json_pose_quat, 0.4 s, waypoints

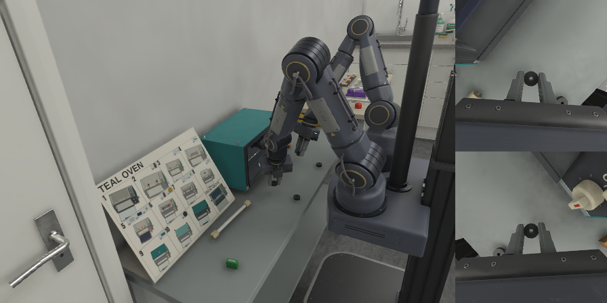R 361 -138 21, 20 29 -94, 82 -57 0, 23. L 362 126 24, 20 -27 -94, -80 -59 0, 23. Base. Camera -62 1040 667, 50 -74 -45, -85 -52 -9
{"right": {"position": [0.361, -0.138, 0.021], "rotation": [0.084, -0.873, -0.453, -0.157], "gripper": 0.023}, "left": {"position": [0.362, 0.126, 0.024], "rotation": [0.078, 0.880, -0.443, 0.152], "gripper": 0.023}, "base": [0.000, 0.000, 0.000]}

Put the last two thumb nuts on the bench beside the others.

{"right": {"position": [0.358, -0.138, -0.013], "rotation": [0.082, -0.874, -0.453, -0.157], "gripper": 0.042}, "left": {"position": [0.357, 0.125, -0.013], "rotation": [0.080, 0.872, -0.457, 0.155], "gripper": 0.042}}
